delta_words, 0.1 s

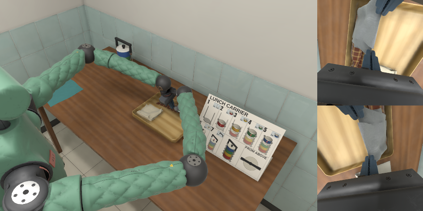R 158 1053 1065, 13 96 23, 65 -26 72, 2. L 77 1051 1135, 27 96 12, -63 27 -73, 2. Base. Camera 1931, 0 68 74, 100 1 0

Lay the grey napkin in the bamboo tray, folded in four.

R left 13 down 12 near 14 tipaway 0 open 1 L left 12 down 12 near 14 tipaway 0 open 1 B500500500
